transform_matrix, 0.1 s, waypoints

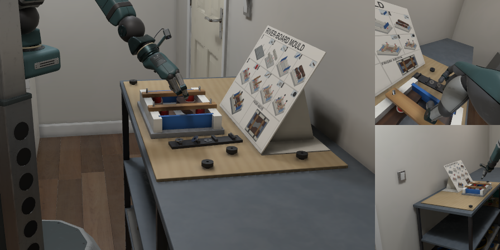R 5 -686 988, 35 -33 -88, -61 -79 5, 35, tips 16 13 114, 15 81 114, 6 44 74. Base. Camera -1198 -1437 1405, 80 49 -34, 52 -85 2
matrix: 0.710 -0.614 0.345 0.005 -0.523 -0.787 -0.326 -0.686 0.472 0.051 -0.880 0.988; gripper: 0.035; thumb: 0.016 0.013 0.114; index: 0.015 0.081 0.114; middle: 0.006 0.044 0.074
base: 0.000 0.000 0.000

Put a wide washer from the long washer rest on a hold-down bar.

matrix: 0.810 -0.526 0.260 -0.020 -0.474 -0.848 -0.238 -0.702 0.346 0.070 -0.936 0.988; gripper: 0.016; thumb: 0.017 0.026 0.106; index: 0.017 0.068 0.107
